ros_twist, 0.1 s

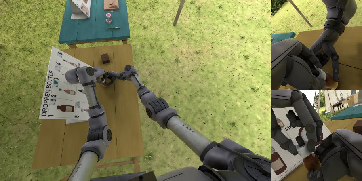R 605 106 39, -27 83 -49, 91 38 14, 25, tips 14 24 125, 22 65 125, 5 63 125, -12 43 56, -28 40 51. L 599 108 92, 0 0 -100, -65 76 0, 20, tips 15 -28 124, 22 -63 125, 5 -63 125, -12 -42 59, -28 -39 54. Base. Camera 214 -16 747, 35 -10 -93, -28 -96 0

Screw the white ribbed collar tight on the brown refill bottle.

right_twist: {linear: {x: 0.000, y: 0.000, z: 0.000}, angular: {x: 0.00, y: 0.00, z: 0.00}}
right_gripper: {position: 0.010}
right_thumb: {thumb_x: 0.000, thumb_y: 0.000, thumb_z: 0.000}
right_index: {index_x: 0.000, index_y: 0.000, index_z: 0.000}
right_middle: {middle_x: 0.000, middle_y: 0.000, middle_z: 0.000}
right_ring: {ring_x: 0.000, ring_y: 0.000, ring_z: 0.000}
right_little: {little_x: 0.000, little_y: 0.000, little_z: 0.000}
left_twist: {linear: {x: -0.003, y: 0.004, z: -0.002}, angular: {x: 0.02, y: 0.03, z: -2.02}}
left_gripper: {position: 0.004}
left_thumb: {thumb_x: 0.001, thumb_y: -0.016, thumb_z: -0.010}
left_index: {index_x: 0.000, index_y: 0.000, index_z: 0.000}
left_middle: {middle_x: 0.000, middle_y: 0.000, middle_z: 0.000}
left_ring: {ring_x: -0.001, ring_y: 0.000, ring_z: -0.014}
left_little: {little_x: -0.002, little_y: -0.004, little_z: -0.014}
cmd_vel: {linear: {x: 0.000, y: 0.000}, angular: {z: 0.00}}
